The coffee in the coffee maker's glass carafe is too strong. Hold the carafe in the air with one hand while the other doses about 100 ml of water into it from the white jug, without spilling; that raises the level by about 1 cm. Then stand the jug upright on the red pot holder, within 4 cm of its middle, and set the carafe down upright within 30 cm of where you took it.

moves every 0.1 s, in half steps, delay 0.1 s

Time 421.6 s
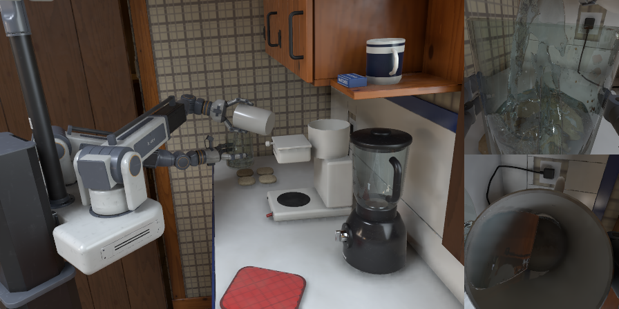C520 R509601633596525486527405514092t500442645i512550647m488552647e442587618 L495638638590506543543500410107t500563646i512439647m488439647e419625601

R507494492514500522500
R509494491518500529500
R509496491517500532500
R510496489519500531500
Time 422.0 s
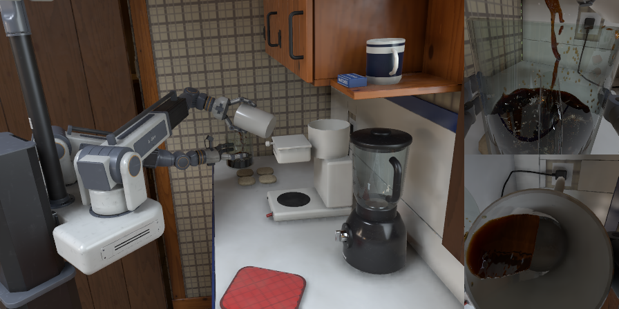C520 R510601633591540489541409505092t500442645i512550647m488552647e446580616 L495637638590506543543500410107t500563646i512439647m488439647e419625601

R514496487518500529500
R521498484518500529500
R525500482518500529500
R525500482516500526500
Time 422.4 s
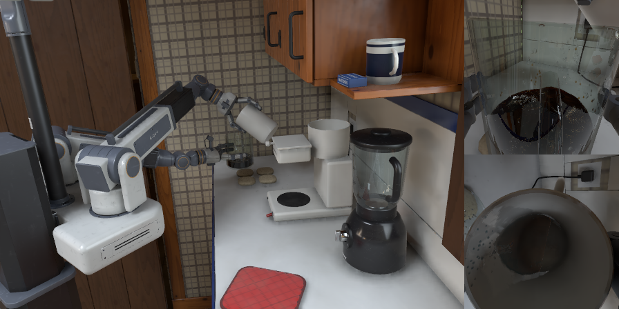C520 R513602631579561495560420494092t500442645i512550647m488552647e454570611 L495637638590506543543500410107t500563646i512439647m488439647e419625601

R519500485512500521500
R510500489
R502496495502500504500
hold
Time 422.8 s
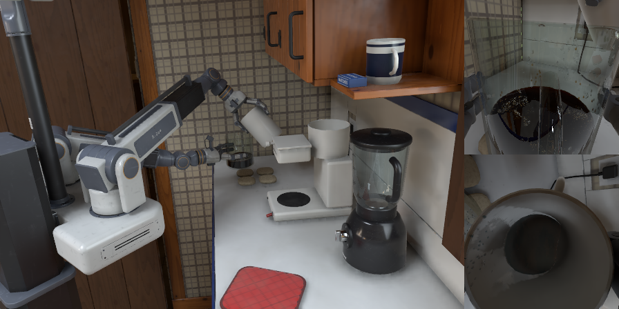C520 R518604628569572501572432487092t500442645i512550647m488552647e463565606 L495637638590506543543500410107t500563646i512439647m488439647e419625601

R497494497
hold
hold
hold
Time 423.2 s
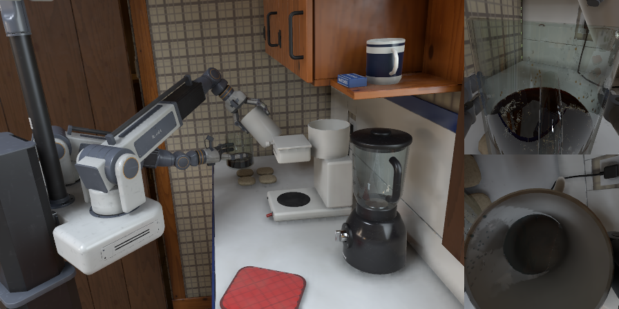C520 R518604628569573501572432487092t500442645i512550647m488552647e463565606 L495637638590506543543500410107t500563646i512439647m488439647e419625601

hold
hold
hold
hold
